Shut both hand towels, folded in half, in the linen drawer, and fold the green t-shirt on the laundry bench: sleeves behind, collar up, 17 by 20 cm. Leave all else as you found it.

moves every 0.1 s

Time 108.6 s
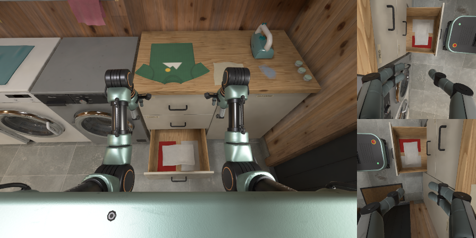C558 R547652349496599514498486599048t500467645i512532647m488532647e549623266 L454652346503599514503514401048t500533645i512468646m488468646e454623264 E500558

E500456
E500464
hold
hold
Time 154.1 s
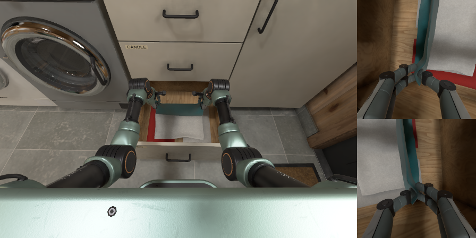C560 R533677374484592535507466594000t500492645i512505647m488506646e549618274 L471677375517592535506534406000t500508645i512494646m488494646e455617275 E500560

R500515480496499500500 L499515480495501501500
R500516480496499500500 L499516480495501500500
R500517480495499500500 L498516481495501500500
R500517480495499500500 L498517481496501500500
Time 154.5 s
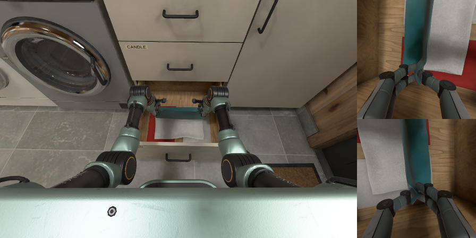C560 R533685365484595528506473596000t500492645i512505647m488506646e549620270 L471685366517595528504527404000t500508645i512494646m488494646e455619271 E500560

R500518481495499500500 L499517482496501500500
R500517482496499500500 L499517482496500500500
R501517483496500500500 L499517483496500500500
R501518482496500500500 L499518483496501500500
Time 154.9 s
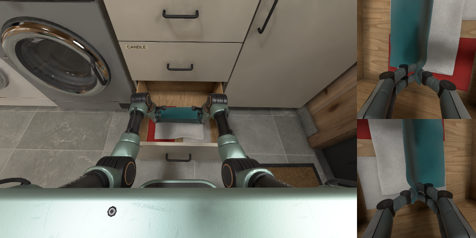C560 R533693358484596522505479598000t500492645i512505647m488506646e549622267 L470693359517596522503522403000t500508645i512494646m488494646e455621268 E500560

R500517484496499500500 L499517485496501500500
R500517484497499500500 L499516485496501500500
R501515486498499500500 L499515486
R501515485498500500500 L499514486498500500500
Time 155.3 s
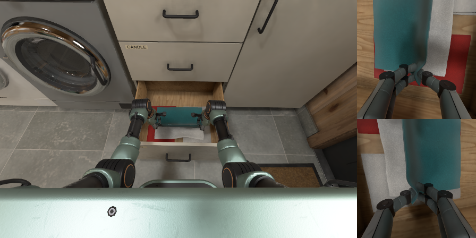C560 R533700351484597517504483599000t500492645i512505647m488506646e549623265 L470700353517597517502517402000t500508645i512494646m488494646e454622266 E500560

R500514487498500500500 L499514487498500500500
R500513488 L499513488
R501511489499499500500 L499512489499501500500
R501510489498499500500 L499510490
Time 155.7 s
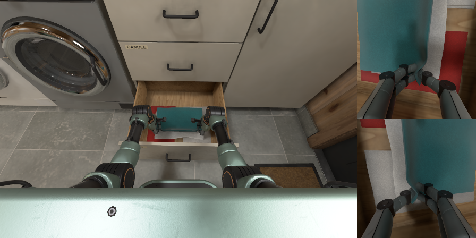C560 R532706346484597515504485599000t500492645i512505647m488506646e549624262 L470706348517597515502515401000t500508645i512494646m488494646e454623264 E500560

R501506494 L499505494499500500500
L499502497
hold
hold
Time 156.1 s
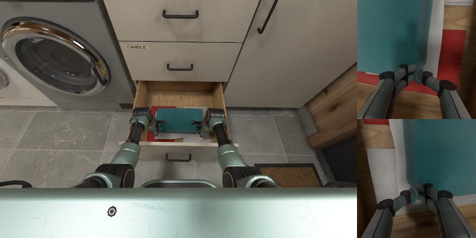C560 R533708345483598514503487599000t500492645i512505647m488506646e549624262 L470708346517597514502514401000t500508645i512494646m488494646e454623263 E500560

R501496499500500501500t500532478i500474484 L499496498t500468478i500524486
R500494498t500521487i500485491m500485492 L499494497499501500500t500479487i500514492m500515492
R501495498t500497497i500507498m500507498 L499495497t500503497i500493499m500493499
Rt500480500i500522500m500522500 Lt500521500i500478500m500478500
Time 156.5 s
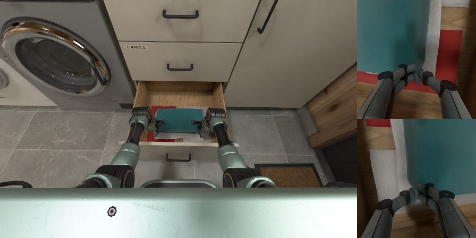C560 R532706344483598514504487599000t500491645i512507646m488507646e549625261 L470706345517598513501513401000t500509645i512492646m488493646e454624262 E500560

R501498500501500500500t500476500i500525500m500524500 Lt500524501i500476501m500475501
Rt500478501i500521500m500521501 Lt500522501i500479501m500478501
Rt500491500i500510500m500509500 Lt500509500i500491500m500490500
Ri500502500 Lt500502500i500498500m500498500
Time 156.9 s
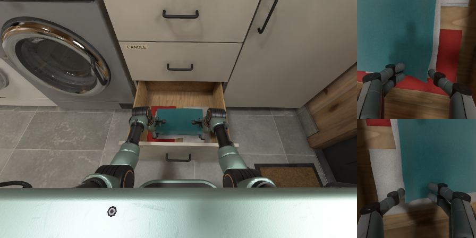C560 R533706344483597514504486599046t500468645i512531646m488530646e550625261 L470706345517598513501513401046t500532645i512469646m488469647e454624262 E500560

Rt500501501
Lt500499500
Lt500499500
Rt500501500m500499501
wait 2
R500499501 L501499500
L501499501
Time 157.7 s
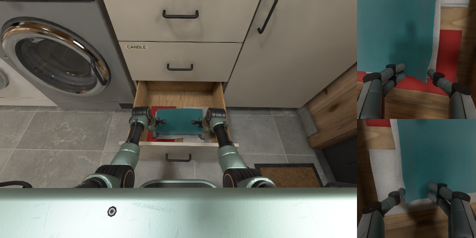C560 R533706345483597514504486599044t500469646i512530646m488530647e550625261 L470706345518598513501513401044t500531645i512470646m488470647e454624262 E500560

hold
hold
hold
R502490499 L498490499501500501500
R504480499501500499500 L495481499
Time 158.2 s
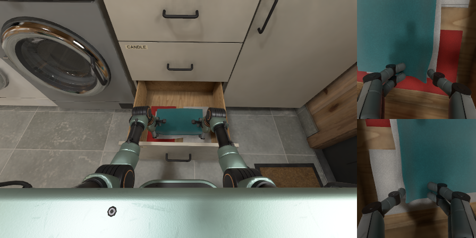C560 R533705345483597514504486599044t500469646i512530646m488530647e550625260 L470705346517598514501514401044t500531645i512470646m488470647e454624262 E500560

R505473498501501498500 L494474498502500501500
R506472497501501498500 L493472497502500502500
R507469497501500498500 L493469497
R508467497501500498500 L492467497501499502500
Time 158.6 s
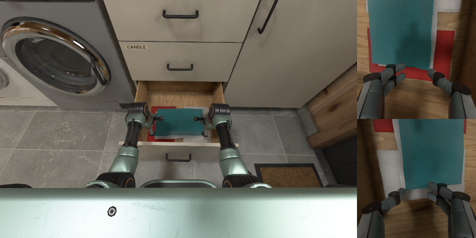C560 R536693344485598516504484599044t500469646i512530646m488530647e549626256 L467694345515598516501516401044t500531645i512470646m488470647e455626257 E500560

R508465497502500499500 L491466497503499502500
R509465496503501499500 L491465496504499501500
R510464496504501499500 L491463496504500501500
R511463496505500499500 L490463496504500501500
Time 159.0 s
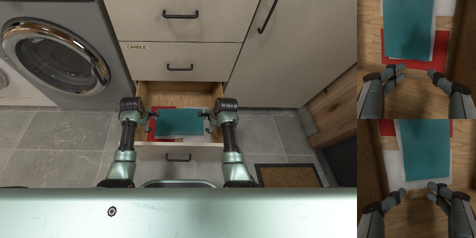C560 R539681343487597520504480598044t500469646i512530646m488530647e548627251 L464681344513597520502520402044t500531645i512470646m488470647e455627252 E500560

R512463495505500499500 L491463495504499501500
R511464494504501498500 L491464495505499501500
R511466494504501498500 L491465495505500501500
R511467495504500499500 L491467494504500501500
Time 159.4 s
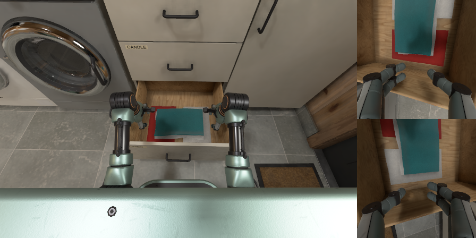C560 R544666341489596527505474596044t500469646i512530646m488530647e549628248 L460666342512595527502527404044t500531645i512470646m488470647e455628248 E500560

R511469495504500499500 L491469494503499501500
R510471495504501499500 L492471495503499501500
R509474495503501499500 L493473496504500501500
R508479496502500500500 L494478496503500500500
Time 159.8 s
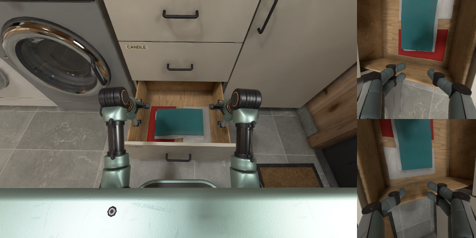C560 R549652339490594533505468594044t500469646i512530646m488530647e552629247 L456652340510594533502533406044t500531645i512470646m488470647e455628247 E500560

R505486498502500500500 L496486497
hold
R500499499
hold
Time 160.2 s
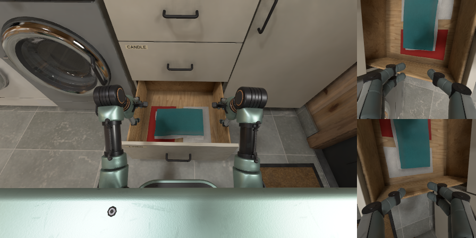C560 R550649338490593534505466594044t500469646i512530646m488530647e553629247 L455649339510593534502534406044t500531645i512470646m488470647e454628248 E500560

R501499498t500505500i500496501m500495500
R502498492502500501500t500512500i500489501m500487500
R503498484504501502500t500512500i500488500
R504498477506501503500m500492500
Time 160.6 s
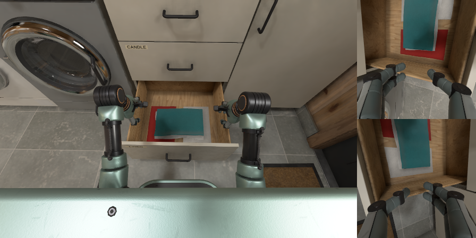C560 R551649335489592537506464593026t500478646i512522647m488521647e555629242 L455649339510593534502534406044t500531645i512470646m488470647e453628248 E500560

R505498474507501503500t500509497i500492498m500492498
R505498474507501503500t500503500i500496500m500496500
R504498472507501503500t500508497i500494498m500493497 L500499500
R503499471508501504500t500517493i500486495m500486495
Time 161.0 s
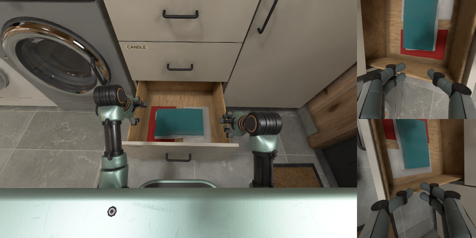C560 R553648323486587547510454588009t500487644i512514646m488513645e561630226 L455649339510593534502534406044t500531645i512470646m488470647e453628248 E500560

R503500469509501504500t500503499i500497499m500497499
R503500469509501504500t500507497i500493498m500494498
R501501468508502504500t500489505i500507503m500508503
R499505465508502503500
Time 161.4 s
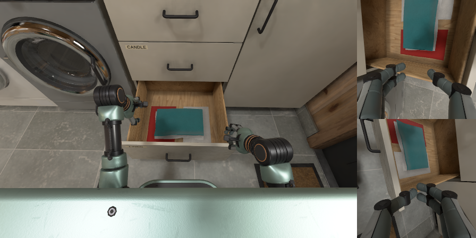C560 R554648312482581556514445583000t500493642i512508644m488507644e572623204 L455649339510593534502534406044t500531645i512470646m488470647e453628248 E500560

R498510463508502503500
R498515465508502502500
R497518470508502502500
R497520477508502502500
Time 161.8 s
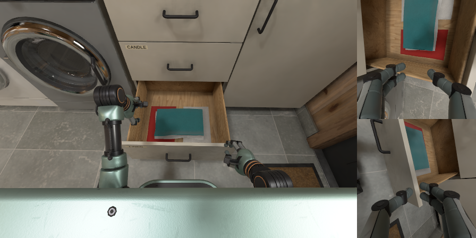C560 R553654299481573565518437576013t500484645i512514646m488514646e571609181 L455649340510593534502534406044t500531645i512470646m488470647e453628248 E500560

R497520487507501502500
R497522494505501501500
R497523499504501500500
R498525501503501500500
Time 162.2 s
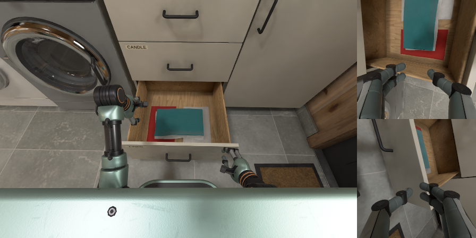C560 R551664296482567572521431570013t500484645i512514646m488514646e565605177 L455649340510593534502534406044t500531645i512470646m488470647e453628248 E500560

R499525503503501500500
R499523505503501500500
R498521506
R499513504501500500500
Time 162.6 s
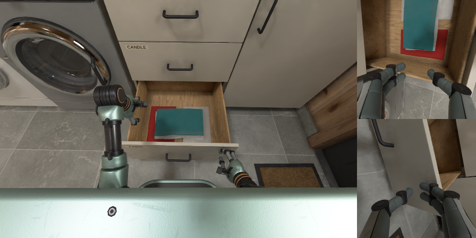C560 R551673297482565574521429567013t500484645i512514646m488514646e562608179 L455649340510593534502534406044t500531645i512470646m488470647e453628248 E500560

hold
R500500499
hold
R500500500
R500499504
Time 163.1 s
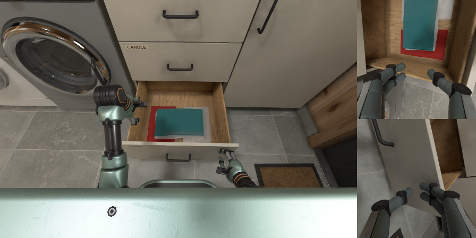C560 R551674298482565574521429567013t500484645i512514646m488514646e562608180 L455649340510593534502534406044t500531645i512470646m488470647e453628248 E500560

R499499508
R499499510
R500499510
R500499509
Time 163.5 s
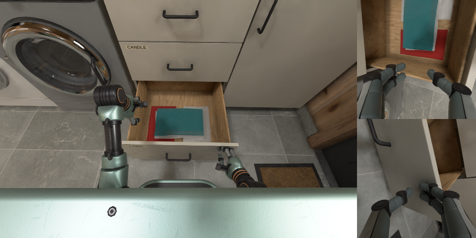C560 R551674301482565574521429567011t500484645i512513646m488513646e562611183 L455649340510593534502534406044t500531645i512470646m488470647e454628248 E500560

R500500511i500502501m500502501
R500500512
R500499512m500503501
R500499514500500500500i500503501m500503501
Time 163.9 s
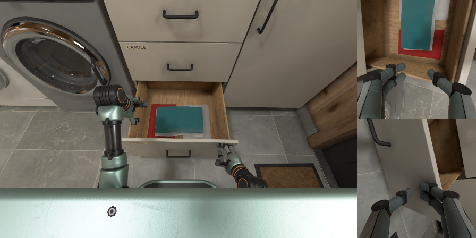C560 R551674305482564574521429567012t500484645i512513646m488513646e562613185 L455649340510593534502534406044t500531645i512470646m488470647e453628248 E500560

R501499517
R501499519
R500499520
R500499522i500504501m500504501
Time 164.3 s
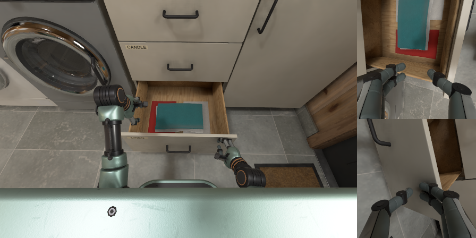C560 R551674311482564575521428567012t500484645i512513646m488513646e562617191 L455649340510593534502534406044t500531645i512470646m488470647e453628248 E500560

R500499523
R501499524
R501499525
R501499527i500504502
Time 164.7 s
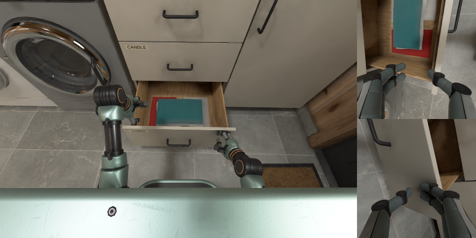C560 R551674320482564575521428567013t500484645i512514646m488514646e562622199 L455649340510593534502534406044t500531645i512470646m488470647e453628248 E500560

R501499527m500504502
R501499527
R501498529i500503501
R501498530
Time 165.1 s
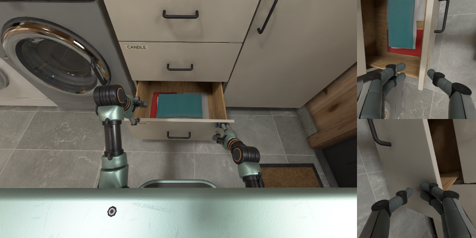C560 R551674332482564575521429567013t500484645i512515647m488515647e563626209 L455649340510593534502534406044t500531645i512470646m488470647e453628248 E500560

R501499529m500503500
R501499529i500503500
R501498530
R501498530
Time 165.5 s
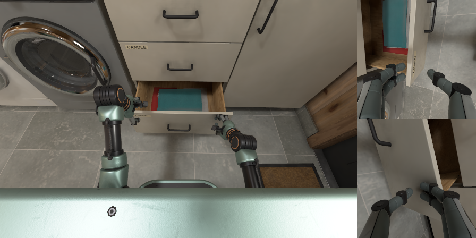C560 R551674344482564575521429567013t500484645i512515647m488514647e563629220 L455649340510593534502534406044t500531645i512470646m488470647e453628248 E500560

R501498530
R501498531
R501498531
R501498530
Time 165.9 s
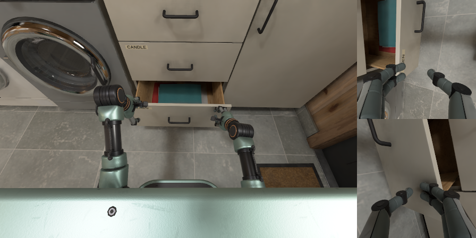C560 R551674355482564575521429567013t500484645i512515647m488515647e563630231 L455649339510593534502534406044t500531645i512470646m488470647e453628248 E500560

R501498529
R501498529i500503501
R501498529
R501498528
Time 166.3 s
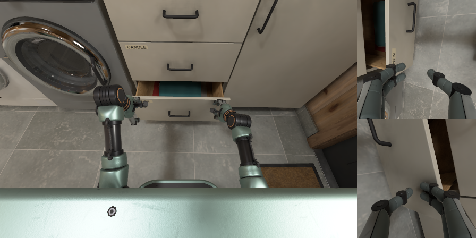C560 R551674365482564574521429567013t500484645i512515647m488515647e563630242 L455649339510593534502534406044t500531645i512470646m488470647e453628248 E500560

R501498528
R501498527
R501498525
R501498525i500502500
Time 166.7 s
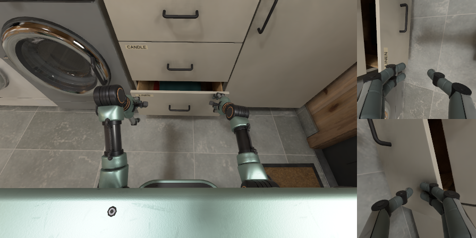C560 R552674376482564575521429567013t500484645i512515647m488515647e562628253 L455649339510593534502534406044t500531645i512470646m488470647e453628248 E500560

R501498524
R501498522
R501498521
R501498520i500502501
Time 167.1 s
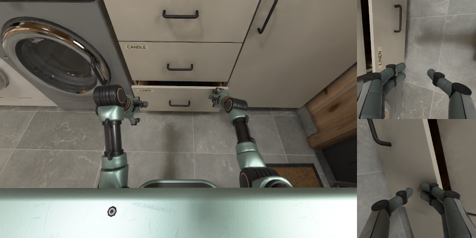C560 R552674385482564575521429567013t500484645i512515646m488515647e562625262 L455649339510593534502534406044t500531645i512470646m488470647e454628248 E500560

R501498517
R501498511m500502501
hold
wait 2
R500498503
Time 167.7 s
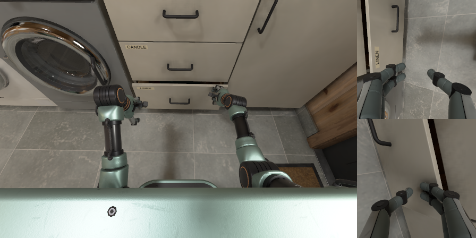C560 R552674388482564575521429567013t500484645i512515647m488515647e562624266 L455649339510593534502534406044t500531645i512470646m488470647e454628248 E500560

R500498505
R500498506
R500499506
R500499506
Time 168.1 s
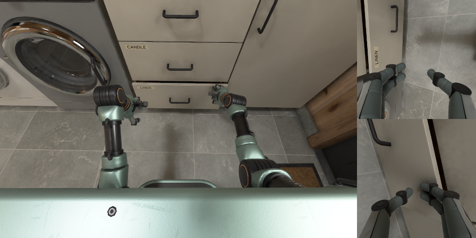C560 R552674390482564575521428567013t500484645i512514647m488514647e562623268 L455649339510593534502534406044t500531645i512470646m488470647e454628248 E500560

R500498506
R500498507
R501499507
R501499507
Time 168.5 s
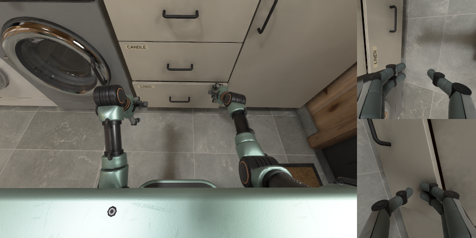C560 R552674391482564575521428567013t500484645i512514647m488514647e562622270 L455649339510593534502534406044t500531645i512470646m488470647e453628248 E500560

R500498506
R500498506
R500498506m500503500
R500498507
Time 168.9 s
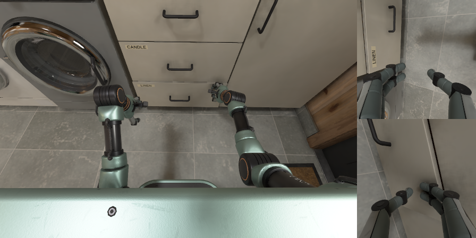C560 R552674394482564575521429567013t500484645i512514647m488514647e562621272 L455649339510593534502534406044t500531645i512470646m488470647e453628248 E500560

R500498507
R500498507
R501498506
R501498506
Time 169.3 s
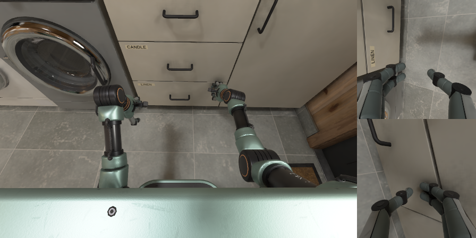C560 R552674396482564575521429567013t500484645i512514647m488514646e562620274 L455649339510593534502534406044t500531645i512470646m488470647e453628248 E500560

R501498506
R500499500i500503501
R500499499i500504501m500505502
hold
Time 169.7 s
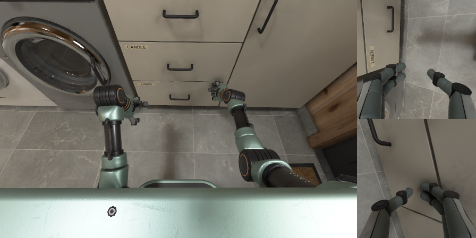C560 R552675396482564575521428566013t500484645i512515647m488515646e562619274 L455649339510593534502534406044t500531645i512470646m488470647e453628248 E500560

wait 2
Rm500502501
Rt500498500i500503500m500504501
R500496494499500499500t500490500i500513499m500513500
R500495485498500499500t500485500i500520499m500521499
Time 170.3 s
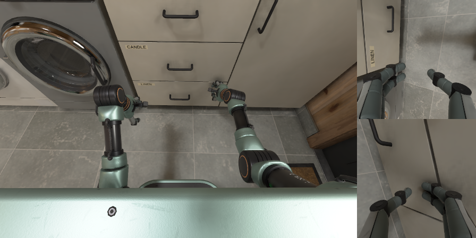C560 R552674395483565574521429567020t500482646i512518647m488519647e562620273 L455649339510593534502534406044t500531645i512470646m488470647e453628247 E500560

R499494475497499499500i500515499m500517499
R499493471497499498500i500506500m500506499
R500491469497499498500i500499500m500498500
R500490468496499498500
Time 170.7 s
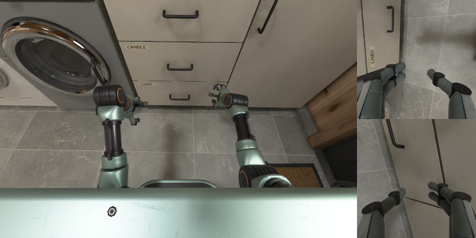C560 R552671384483568571519431570046t500469646i512532646m488532646e562625263 L455649339510593534502534406044t500531645i512470646m488470647e453628248 E500560

R500488465493499498500
R499487465491499497500
R499485466490498497500
R499484466490498497500
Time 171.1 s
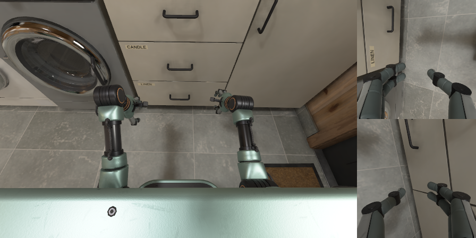C560 R552666367485578561514440579044t500469646i512530646m488530647e561628253 L455649339510593534502534406044t500531645i512470646m488470647e453628248 E500560

R500482466489498497500
R499481466489498497500
R499480468489498497500
R499480469489498497500
